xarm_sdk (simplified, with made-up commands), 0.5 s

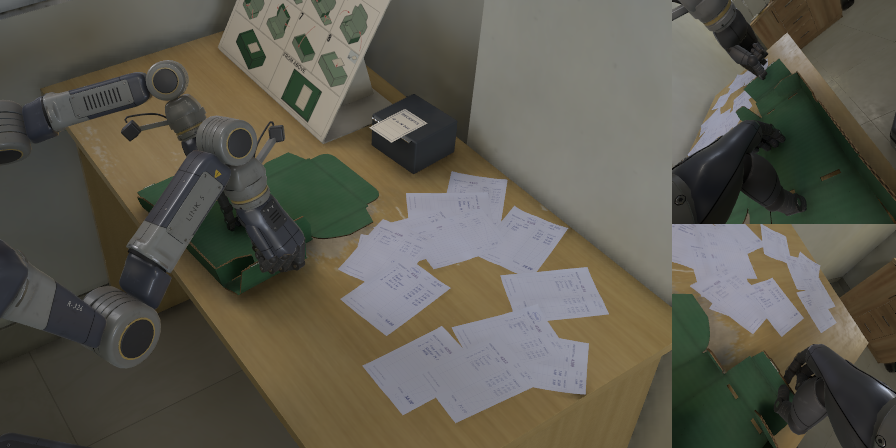R 537 -131 55, -12 24 -96, 42 -87 -26, 0, tips 19 40 105, 19 56 107, 7 45 63, -10 43 55, -22 42 51. L 541 75 17, 2 -1 -100, -19 98 -1, 84, tips 15 3 124, 21 -97 125, 4 -96 125, -12 -97 122, -28 -97 106. Base. Camera 64 -1042 1060, 41 62 -67, 84 -55 0
right.set_servo_cartesian([537.5, -131.1, 54.8, -164.7, 0.1, 25.8])
right.set_gripper_position(0)
right.move_thumb(18.6, 39.8, 105.2)
right.move_index(18.7, 56.3, 106.7)
right.move_middle(6.7, 44.8, 63.0)
right.move_ring(-10.1, 43.2, 55.4)
right.move_little(-21.7, 41.6, 50.6)
left.set_servo_cartesian([541.2, 74.5, 16.6, -179.3, 0.8, -169.3])
left.set_gripper_position(744)
left.move_thumb(15.3, 2.7, 124.2)
left.move_index(21.0, -96.6, 125.1)
left.move_middle(4.1, -96.1, 125.1)
left.move_ring(-12.5, -96.9, 121.6)
left.move_little(-28.2, -96.8, 105.7)
base.move(0.0, 0.0, 0.0)

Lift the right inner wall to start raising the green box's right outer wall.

right.set_servo_cartesian([535.3, -77.6, 70.6, -171.0, -0.3, 26.2])
right.set_gripper_position(1)
right.move_thumb(20.4, 55.7, 94.5)
right.move_index(22.8, 40.4, 96.5)
right.move_middle(6.7, 44.8, 63.2)
right.move_ring(-10.2, 43.6, 55.2)
right.move_little(-20.9, 41.2, 50.6)
left.set_servo_cartesian([537.8, 73.1, 6.8, -181.1, -0.2, -170.0])
left.set_gripper_position(784)
left.move_thumb(14.3, 2.6, 125.2)
left.move_index(21.0, -97.3, 125.0)
left.move_middle(5.7, -104.9, 126.1)
left.move_ring(-12.5, -97.1, 121.6)
base.move(-0.1, 0.0, 0.0)
